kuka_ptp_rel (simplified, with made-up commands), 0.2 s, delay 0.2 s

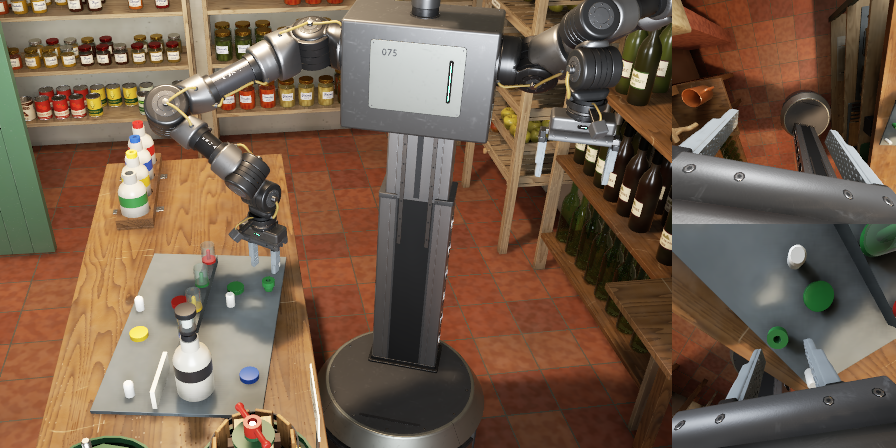R joints 70 50 -115 123 -62 -32 173, 321 -319 85, -1 0 -100, -26 -96 1, 50. L joints -31 137 47 120 -72 36 156, 431 345 503, 0 0 -100, 0 -100 0, 110. Torso joints 888. Base. Camera 1708 202 1187, -81 -20 -55, -24 97 1

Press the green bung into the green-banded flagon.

R: PTP_REL {A1 0.08, A2 -0.03, A3 -0.08, A4 0.10, A5 -0.02, A6 -0.02, A7 0.13}
L: PTP_REL {A1 0.04, A2 -0.04, A3 0.00, A4 0.05, A5 -0.01, A6 0.00, A7 0.02}
